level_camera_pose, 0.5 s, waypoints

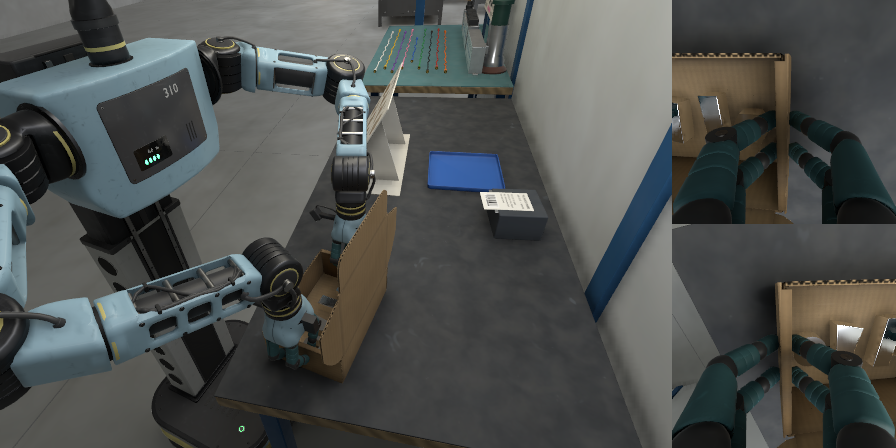R -102 582 389, 4 100 9, 43 -10 90, 5, tips 19 -11 131, 19 10 131, -19 11 131, -19 -10 131. L -2 583 598, -4 100 -7, 43 8 90, 5, tips 19 10 131, 19 -10 131, -19 -10 131, -19 11 131. Base. Camera 1435, -4 62 79, 100 6 0
R475645347504600509543490590005t500500500i500500500m500500500r500500500 L499646399496600493543508590005t500500500i500500500m500500500r500500500 B500500500

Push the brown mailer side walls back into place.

R475645347504600508543491590000t500508497i500486494m500488495r500513494 L500645400496600492544508589000t500492497i500513494m500511495r500487494 B500429548
